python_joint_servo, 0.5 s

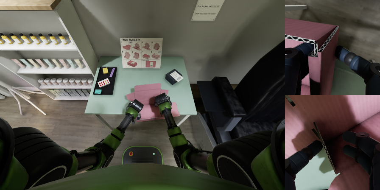R joints -15 -2 94 -26 -90 -57, 501 -139 60, 33 24 -91, 18 93 31, 29, tips 0 -24 145, 12 23 147, -12 23 147. L joints -29 -1 87 -21 -101 -55, 404 55 18, 3 -24 -97, -12 96 -24, 3, tips 0 10 142, 12 -10 145, -12 -10 145. Torso joints 747. Base. Head 0 60. Camera 100 0 936, 50 0 -87, 0 -100 0
right.servo_j([-0.256, -0.032, 1.636, -0.452, -1.568, -0.991])
right.gripper.move(0.029)
right.move_thumb(0.000, -0.024, 0.145)
right.move_index(0.012, 0.023, 0.147)
right.move_middle(-0.012, 0.023, 0.147)
left.servo_j([-0.508, -0.014, 1.517, -0.372, -1.771, -0.963])
left.gripper.move(0.003)
left.move_thumb(0.000, 0.010, 0.142)
left.move_index(0.012, -0.010, 0.145)
left.move_middle(-0.012, -0.010, 0.145)
torso.move(0.747)
base.move(0.000, 0.000, 0.000)
head.move(0.001, 1.047)

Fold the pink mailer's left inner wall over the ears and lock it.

right.servo_j([-0.251, -0.024, 1.756, -0.327, -1.672, -1.120])
right.move_thumb(0.000, -0.023, 0.145)
right.move_middle(-0.012, 0.022, 0.147)
left.servo_j([-0.508, -0.014, 1.517, -0.371, -1.770, -0.964])
left.gripper.move(0.000)
left.move_thumb(0.000, -0.010, 0.131)
left.move_index(0.012, 0.010, 0.134)
left.move_middle(-0.012, 0.009, 0.135)
